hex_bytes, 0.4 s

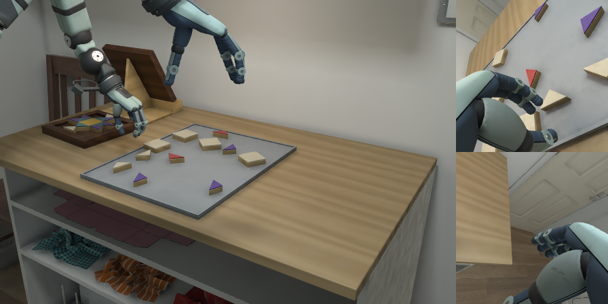R -37 162 681, 0 100 0, 96 0 29, 81, tips 13 -10 103, 18 89 104, 3 90 105, -11 90 102. L -258 423 1164, 0 100 -1, -95 0 31, 30, tips 12 -18 104, 20 -60 105, 5 -60 105, -8 -34 56. Base. Camera 499, 0 38 92, 100 0 0

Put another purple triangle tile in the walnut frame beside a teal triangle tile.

7F7800802800800800000800800800800800800800800800800800800B6E50C85D8017F26BB9FF800800800800800800800800800800800800800800800
